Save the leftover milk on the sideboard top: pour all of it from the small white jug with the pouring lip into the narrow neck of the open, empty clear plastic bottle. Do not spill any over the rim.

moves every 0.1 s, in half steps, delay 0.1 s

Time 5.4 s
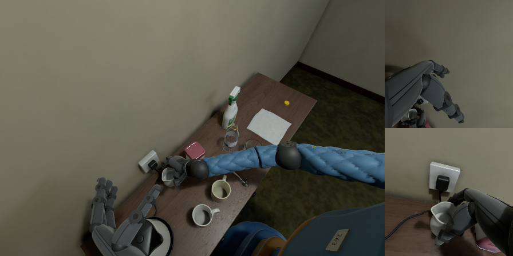C556 R468703322468593480447500585089t517495624i528600625m506602625r483601621e574641315 L465590276518502598596477483096t517513622i529394624m506393625r482393621e494657197

R494518493t500508502i500495501m500497500e480492475
R499508497t500498500i500501500m500499500
R502500501
hold
Rt500500499i500500499m500498499r500497500
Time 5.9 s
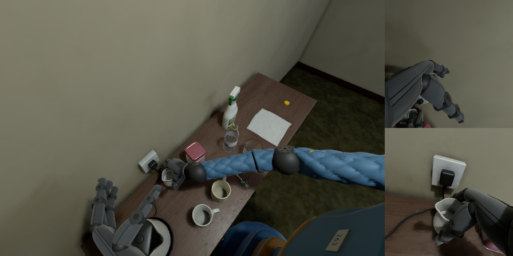C556 R466707321468593481447500585089t517494624i528599625m506600625r483601621e571639311 L465591276518502598596478483096t517513622i529394624m506393625r482393621e494657197

Rt500505500i500497500m500496500r500495500
Ri500496500m500495500
Rt500505500i500496500m500494500r500495500
Rt500505500i500496500m500495500r500495500
Rt500505500i500496500m500495500r500495500
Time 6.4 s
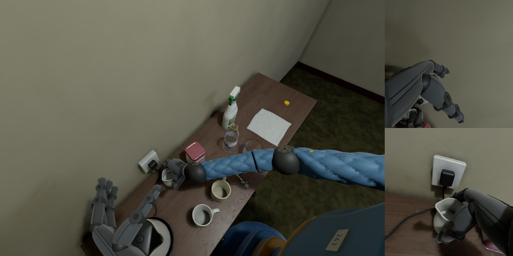C556 R466707321468593481447500585078t517500624i528595625m506594624r483595621e571639310 L465591276518502598596477483096t517513622i529394624m506393625r482393621e494657197

Rt500505500i500496500m500495500r500495500
Rt500505500i500496500m500495500r500495500
Rt500505500i500496500m500495500r500495500
Rt499500500i500496500m500495500r500495500
Rt500499500i500496500m500501500r500495500
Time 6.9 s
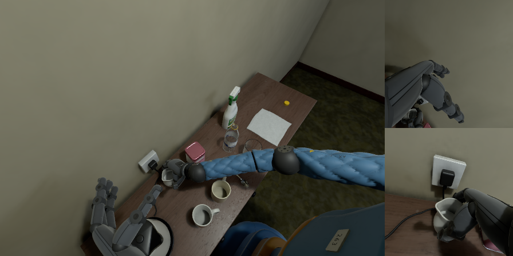C556 R466707321468593481447500585067t517505624i527589625m506588625r484587621e571639310 L465591276518502598596477483096t517513622i529394624m506393625r482393621e494657197

Ri500496500m500501500r500495500
Ri500496500r500495500
Ri500496500r500495500
Rt500501500i500501500r500499500
Rt500513500i500494500m500496500
Rt501526498i499487499m500492499
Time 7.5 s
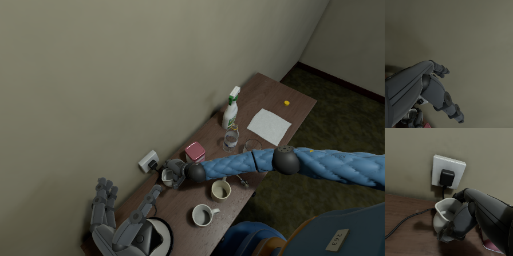C556 R466707321468593481447500585066t517504624i527585625m506588625r484580621e571639310 L465591276518502598596477483096t517513622i529394624m506393625r482393621e494657197

Rt502535496i499481498m500490499
Rm500490499
Rt503534494i498480497m500487498r500498500
Rt503533494i498479497
hold
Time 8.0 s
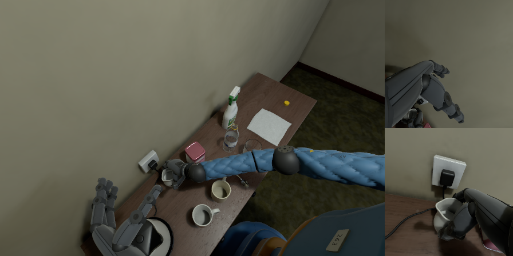C556 R466707321468593480447500585061t517508624i527584625m506588625r484580621e571639310 L465591276518502598596478483096t517513622i529394624m506393625r482393621e494657197

hold
R504486501500502500500
R506476502e501488515
R503460499e503478527
R503452499e501474530
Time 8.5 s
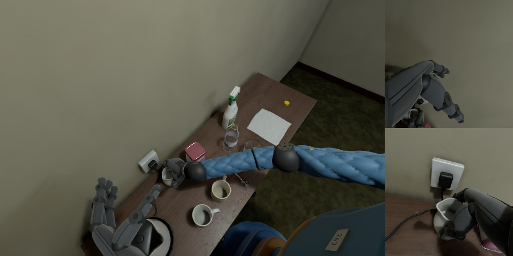C556 R467704321468593481448500586061t516508624i527583625m506587625r484580621e571638312 L465591276518502598596477483096t517513622i529394624m506393625r482393621e494657197

R503440499e503472531
R504432500
R504428500
R504432500
R503436499
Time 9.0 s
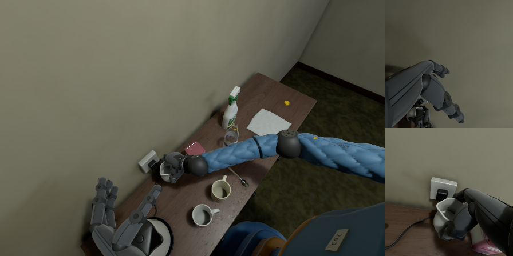C556 R467688321468593481448500586061t516508624i527583625m506587625r484580621e573632321 L465591276518502598596478483096t517513622i529394624m506393625r482393621e494657197

R503446499
R503456499
R503466499t505533494
R504480501
hold
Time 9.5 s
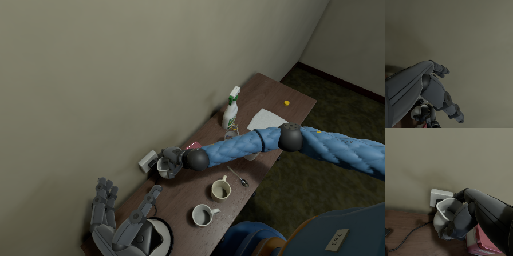C556 R467677321468593481448500586061t517508624i527584625m506587625r484580621e573628325 L465591276518502598596477483096t517513622i529394624m506393625r482393621e494657197

hold
hold
R514490503500496500500e508492514
R527486508500494500500e520492527
R537484516500490500500e531496536
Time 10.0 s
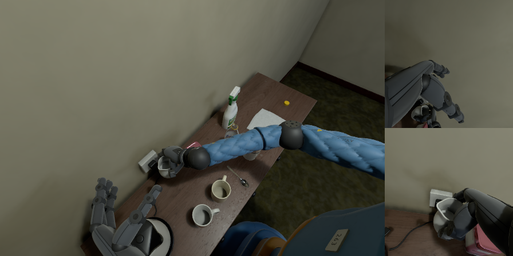C556 R468676322468593480447500585061t517508624i527584625m506587625r485579621e574627326 L465591276518502598596477483096t517513622i529394624m506393625r482393621e494657197

R543484521500486500500e541498539
R548482527500482500500e547494544
R551480530500478500500e553490546
R553482535500476500500e557488547
R555482540502472501500e558486544
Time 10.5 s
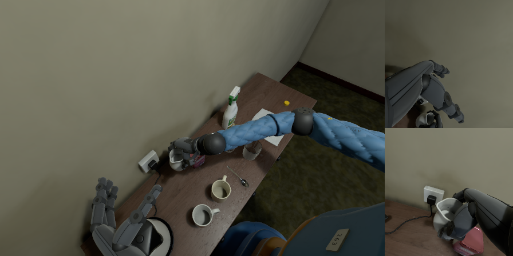C556 R480673328472593476434500575061t517508624i527584625m506587625r485579621e586625338 L465591276518502598596478483096t517513622i529394624m506393625r482393621e494657197

R554484544502468501500e558484539
R553482546500468500500e554480533
R551486545500468500500e549480529
R547486544502468501500
R546490541503468499500
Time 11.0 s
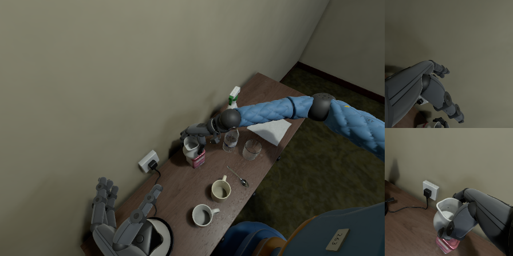C556 R494670341479593469415498552061t517508624i527584625m506587625r485579621e602621349 L465591276518502598596478483096t517513622i529394624m506393625r482393621e494657197

R544488542502466501500
R544490542504466500500
R543490540507468498500
R540490537511468500500
R539490538512468502500
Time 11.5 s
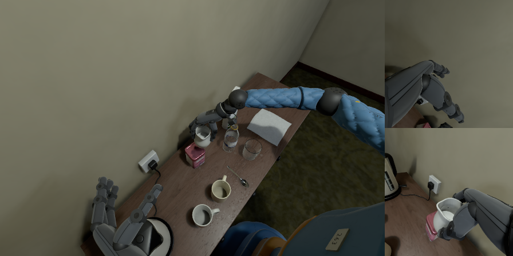C556 R505668352489594469403497524061t517508624i527584625m506587625r485579621e611619352 L465591276518502598596478483096t517513622i529394624m506393625r482393621e494657197

R538490536513470501500
R536490535515470501500
R534490534516470504500
R533490532518472505500
R532490529519474505500
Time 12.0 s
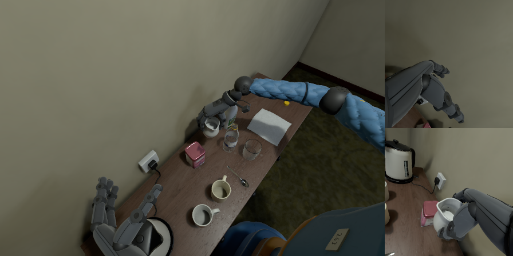C556 R515667363494598479400493495061t517508624i527584625m506587625r485579621e614619353 L465591276518502598596478483096t517513622i529394624m506393625r482393621e494657197

R530488529519474507500e509492504
R530490529519474507500
R529488526520476510500
R528490522521478512500
R527488519523480513500
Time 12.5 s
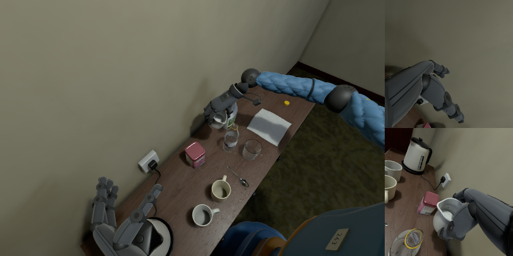C556 R522665372489599495405488470061t518508624i527584625m506587625r485579621e619618354 L465591276518502598596478483096t517513622i529394624m506393625r482393621e494657197

R524490516522482515500t502533494
R523490513521484517500
R520490510520488514500
R516490504518492513500
R511492500517494513500
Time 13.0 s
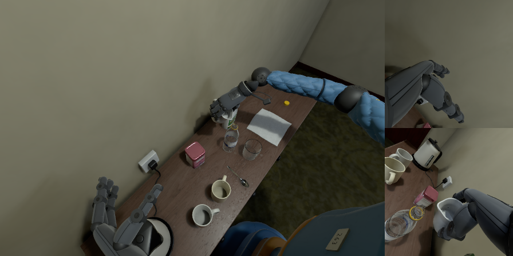C556 R528663377475596512413483454061t517508624i527584625m506587625r485579621e628619355 L465591276518502598596478483096t517513622i529394624m506393625r482393621e494657197

R509494499515494512500
R508492497511494511500
R506494496509496510500
R504492495508498507500
R504494495505498504500
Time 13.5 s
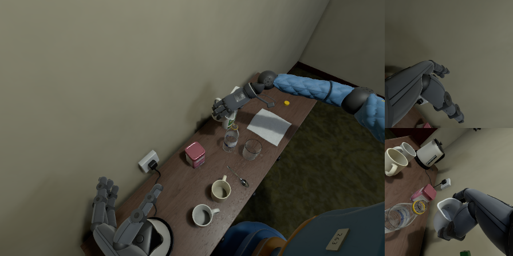C556 R529663377464591522417480448061t517508624i527584625m506587625r485579621e635621354 L465591276518502598596478483096t517513622i529394624m506393625r482393621e494657197

hold
hold
hold
hold
hold
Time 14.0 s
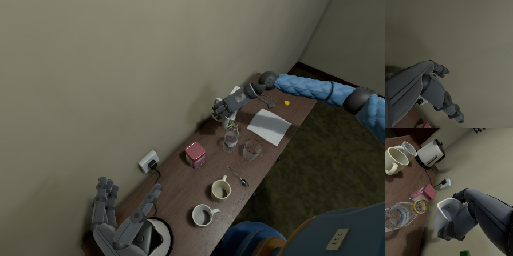C556 R529663377463590522418480447061t517508624i527584625m506587625r485579621e636621354 L465591276518502598596478483096t517513622i529394624m506393625r482393621e494657197

R500494496
hold
hold
hold
R502496494507500505500
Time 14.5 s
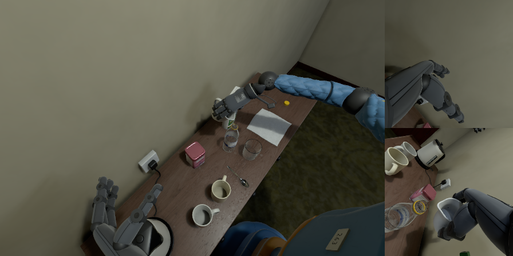C556 R529663377463590522418480447061t517508624i527584625m506587625r485579621e636621354 L465591276518502598596478483096t517513622i529394624m506393625r482393621e494657197

R501498492512498509500
R504500491515496512500e516502498
R504502491518496513500
R504502491522498515500
R504502489520498514500
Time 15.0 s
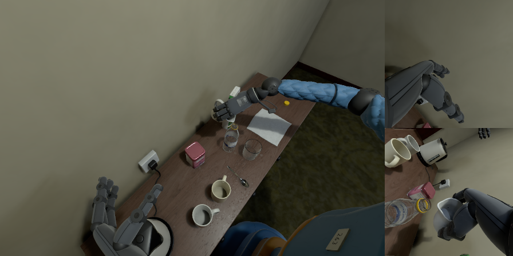C556 R529664376454583533421479442061t517508624i527584625m506587625r485579621e640621353 L465591276518502598596478483096t517513622i529394624m506393625r482393621e494657197

R503500493517498513500
R502498494513498511500
hold
hold
hold
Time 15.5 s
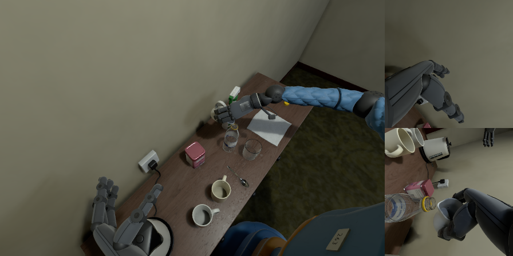C556 R529664375447574541424479439061t517508624i527584625m506587625r485579621e645623352 L465591276518502598596478483096t517513622i529394624m506393625r482393621e494657197

hold
R501496496
hold
hold
hold
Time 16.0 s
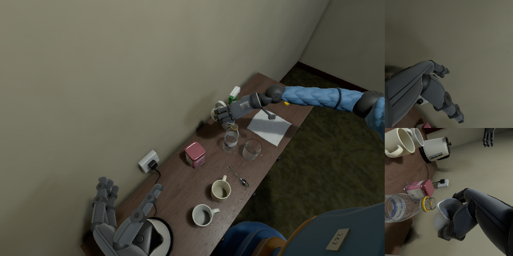C556 R529664375447574541424479439061t517508624i527584625m506587625r485579621e645624352 L465591276518502598596478483096t517513622i529394624m506393625r482393621e494657197

R501496496502500501500
hold
hold
R501494498
hold
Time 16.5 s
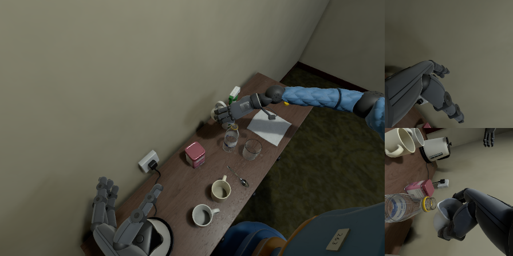C556 R529664375447574541424479439061t517508624i527584625m506587625r485579621e645624352 L465591276518502598596478483096t517513622i529394624m506393625r482393621e494657197

hold
hold
hold
hold
hold
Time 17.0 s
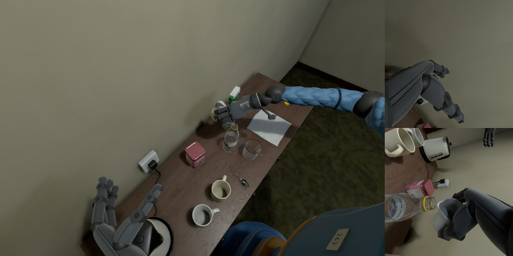C556 R529664376447574541424479439061t517508624i527584625m506587625r485579621e645624352 L465591276518502598596478483096t517513622i529394624m506393625r482393621e494657197

hold
hold
R503496497502498501500
R503494497506498502500
R503494497
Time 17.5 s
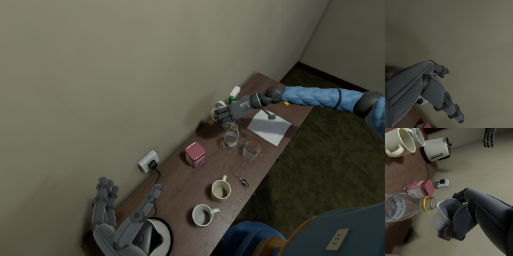C556 R529664376446574541424479438061t517508624i527584625m506587625r485579621e645624352 L465591276518502598596478483096t517513622i529394624m506393625r482393621e494657197

R502494494504500501500
R502494494503500503500
R501494496503500503500
R501494498504500501500
R501494498504500501500
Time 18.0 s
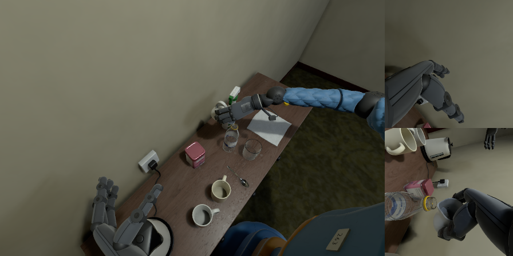C556 R530664375445571544425480438061t517508624i527584625m506587625r485579621e646624352 L465591276518502598596478483096t517513622i529394624m506393625r482393621e494657197

R501494496503500503500
hold
R501494496501500503500
R501494496503500503500
R501494496
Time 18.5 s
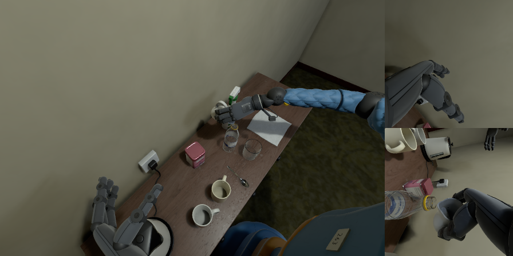C556 R529663375443569545425479437061t517508624i527584625m506587625r485579621e647624352 L465591276518502598596478483096t517513622i529394624m506393625r482393621e494657197

R501494496504500501500
hold
R501494496503498503500
hold
R501494498503500503500
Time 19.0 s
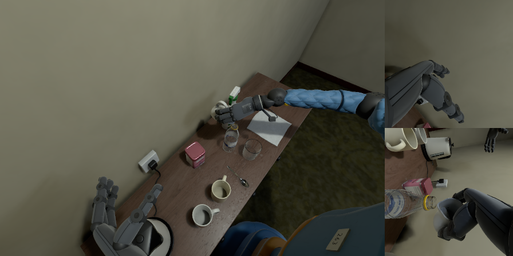C556 R529663375442567546426479436061t517508624i527584625m506587625r485579621e648624351 L465591276518502598596478483096t517513622i529394624m506393625r482393621e494657197

hold
R501494496
R501494496504500501500
R501494496503500503500
R503496497503500503500
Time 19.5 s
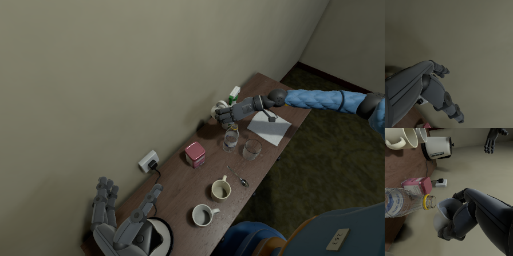C556 R529663375441565548426480436061t517508624i527584625m506587625r485579621e648624351 L465591276518502598596478483096t517513622i529394624m506393625r482393621e494657197

hold
R501494496504500501500
R501492496503500503500
R501494496503500503500
R501494498
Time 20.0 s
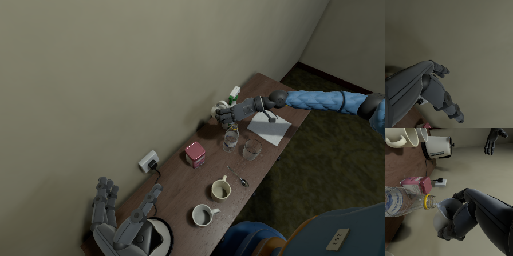C556 R530662375439562549427479435061t517508624i527584625m506587625r485579621e649625351 L465591276518502598596478483096t517513622i529394624m506393625r482393621e494657197

R501494498503500503500
hold
R502494494504500501500
R501494496503500503500
R501494496503500503500
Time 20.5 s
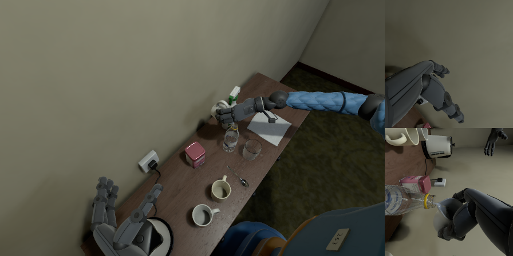C556 R530662375438560550427479435061t517508624i527584625m506587625r485579621e649625350 L465591276518502598596478483096t517513622i529394624m506393625r482393621e494657197

hold
R501494496504500501500
R501494496503500503500
R501494496503500503500
R501494496503500503500
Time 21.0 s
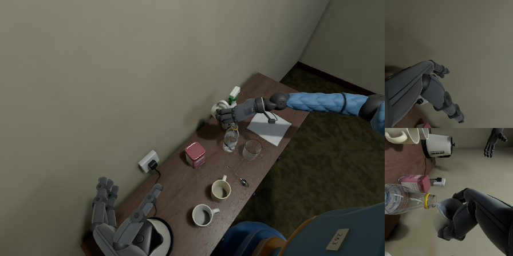C556 R530662375437558552428479434061t517508624i527584625m506587625r485579621e650626350 L465591276518502598596478483096t517513622i529394624m506393625r482393621e494657197

R501494496503500503500
R501494496503500503500
R501494496503500503500
R501494496504500501500
R501494496504500501500
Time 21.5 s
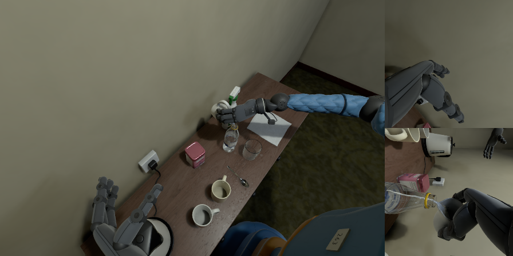C556 R530661375435555553428479434061t517508624i527584625m506587625r485579621e651627350 L465591276518502598596478483096t517513622i529394624m506393625r482393621e494657197

R501494496503500503500
R501494496503500503500
R502494494505500504500
hold
R501494496503500503500
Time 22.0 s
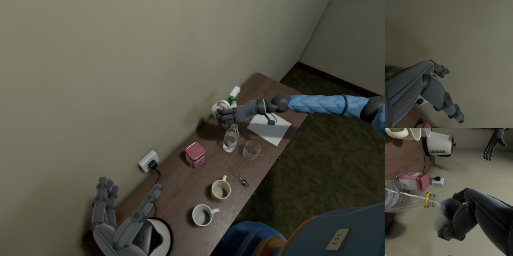C556 R530661375434551555429479433061t517508624i527584625m506587625r485579621e652627349 L465591276518502598596478483096t517513622i529394624m506393625r482393621e494657197

hold
hold
hold
R501496496502500501500
R502494494503502503500
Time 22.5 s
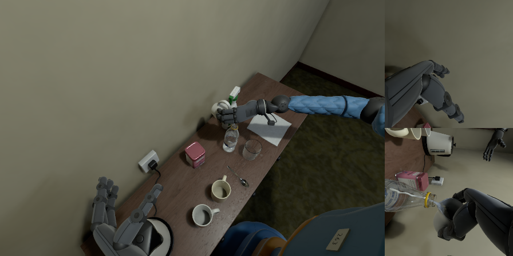C556 R530660375433550555429479433061t517508624i527584625m506587625r485579621e652628349 L465591276518502598596478483096t517513622i529394624m506393625r482393621e494657197

R502494494503502503500
R502492494503500503500
R501492496503500503500
R501494496505500504500
R501494496505500504500
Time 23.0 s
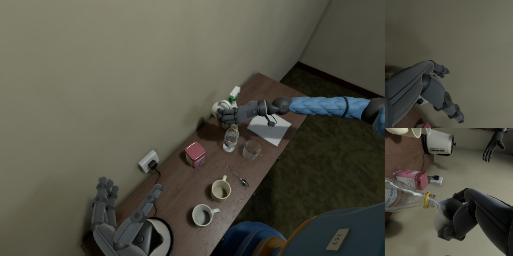C556 R530660375432546557429478433061t517508624i527584625m506587625r485579621e653628348 L465591276518502598596478483096t517513622i529394624m506393625r482393621e494657197

R502494494503500503500
R501492496505500504500
R501494496505500504500
R502494494505500504500
hold
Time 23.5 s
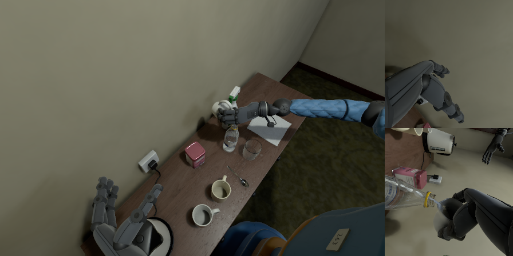C556 R530659375431542559430479432061t517508624i527584625m506587625r485579621e654630347 L465591276518502598596478483096t517513622i529394624m506393625r482393621e494657197

R501496496505500504500
R501494496505500504500
R504496495505500504500
R503492497505500504500
R502496494505500504500
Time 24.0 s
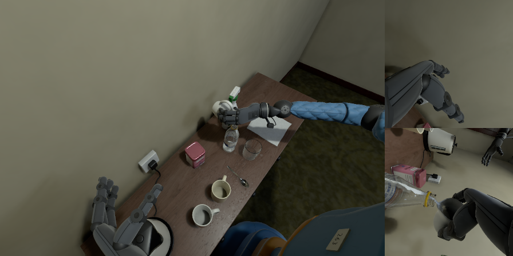C556 R531659374429537560430479431061t517508624i527584625m506587625r485579621e655633345 L465591276518502598596478483096t517513622i529394624m506393625r482393621e494657197

R500494496505500504500
R501496496505500504500
R503494497505502504500
R502494494505500504500
R502494494505500504500
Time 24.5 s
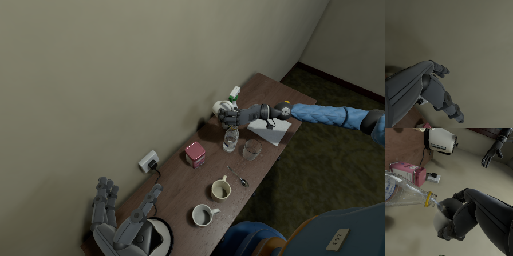C556 R531658374428532562431479431061t517508624i527584625m506587625r485579621e655637343 L465591276518502598596478483096t517513622i529394624m506393625r482393621e494657197

R502496494505500504500
R503494497505500504500
R501496496504500506500
R501494496504500506500
R502494494505500504500
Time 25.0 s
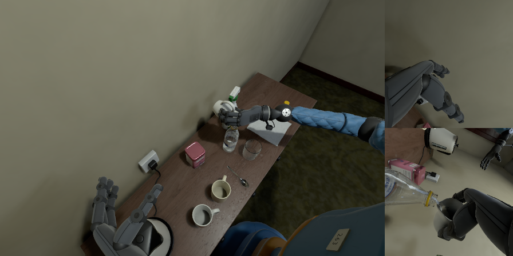C556 R531658373427527563432479430061t517508624i527584625m506587625r485579621e655643339 L465591276518502598596478483096t517513622i529394624m506393625r482393621e494657197

R504494495505500504500
R504496495505500504500
R503496497505500504500
R501492496505500504500
R502496494505500504500
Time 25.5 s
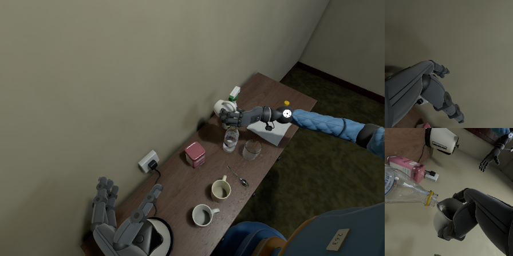C556 R532657373426521564433480429061t517508624i527584625m506587625r485579621e655648335 L465591276518502598596478483096t517513622i529394624m506393625r482393621e494657197

R502494494507500505500
R504496495506500507500
R504494495506500507500
R504496495505500504500
R502494494507502505500
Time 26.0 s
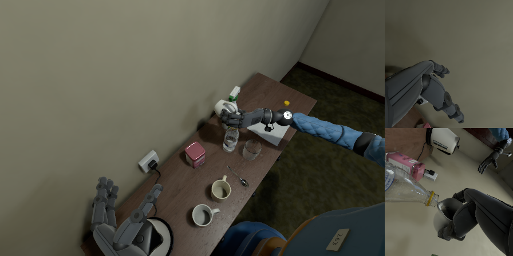C556 R532656372425515565434480428061t517508624i527584625m506587625r485579621e654654330 L465591276518502598596478483096t517513622i529394624m506393625r482393621e494657197

R505494493506502507500
R505496493506500507500
R504494495508500507500
R503496493508500507500
R505494493508500507500
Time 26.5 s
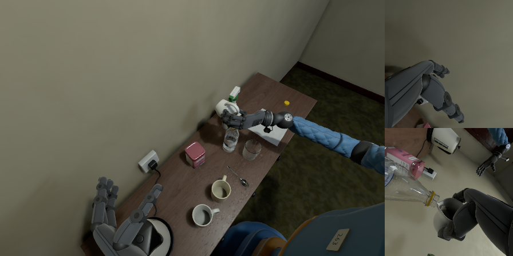C556 R533656372425506566435481427061t517508624i527584625m506587625r485579621e653659324 L465591276518502598596478483096t517513622i529394624m506393625r482393621e494657197

R505494493508500507500
R505494493508500507500
R507496494510500508500
R507496492510500508500e474530462
R505496491509500510500
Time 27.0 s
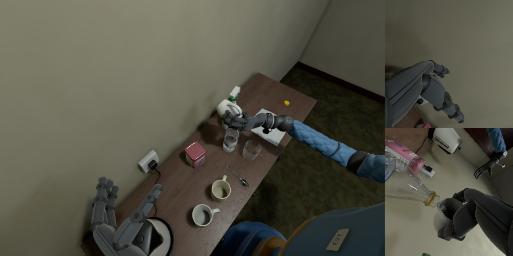C556 R534655370424496565436482425061t517508624i527584625m506587624r485579621e650665316 L465591276518502598596478483096t517513622i529394624m506393625r482393621e494657197

R503496493509500510500
R503496497
R503496499504502501500
hold
hold
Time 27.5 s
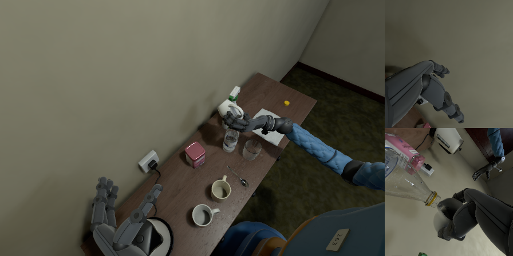C556 R535655370425488565437483425061t517508624i527584625m506587624r485579621e645670309 L465591276518502598596478483096t517513622i529394624m506393625r482393621e494657197

hold
hold
hold
hold
hold
